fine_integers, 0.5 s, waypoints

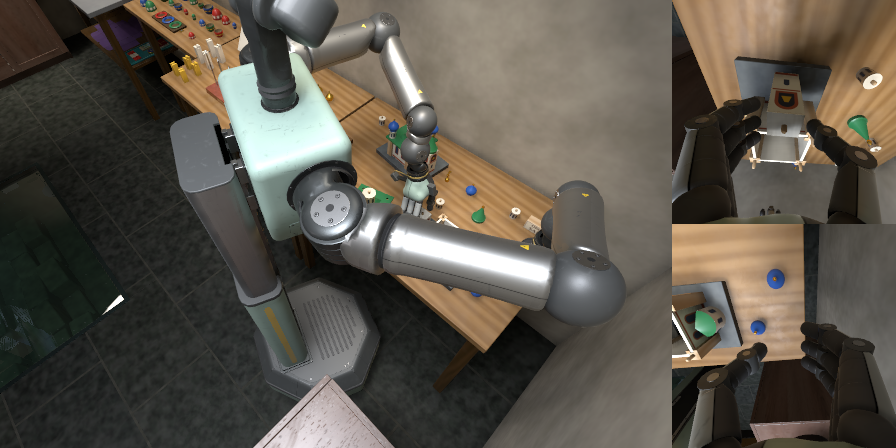R 524 -322 972, 0 0 -100, 36 -93 0, 39, tips 0 -29 145, 23 27 147, 0 28 147, -23 27 146. L 409 -22 924, 11 -25 -96, 92 39 0, 53, tips 0 36 145, 23 -35 146, 0 -35 147, -23 -35 147. Base. Camera -33 -574 1865, 16 54 -82, 93 -36 -5
52431,-32154,97173,-30838,-5818,-82,3889,0,-2897,14501,2303,2747,14656,0,2761,14664,-2303,2750,14636,40937,-2195,92350,15999,24275,-2185,5297,0,3614,14470,2303,-3487,14628,0,-3452,14654,-2303,-3498,14675,0,0,0

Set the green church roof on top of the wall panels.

52430,-32160,97162,-30839,-5817,-82,3941,0,-2949,14493,2303,2725,14648,0,2771,14658,-2303,2774,14638,37129,4624,95350,16506,25024,-1343,6954,0,4443,14469,2303,-4296,14627,0,-4286,14657,-2303,-4307,14674,-56,36,1
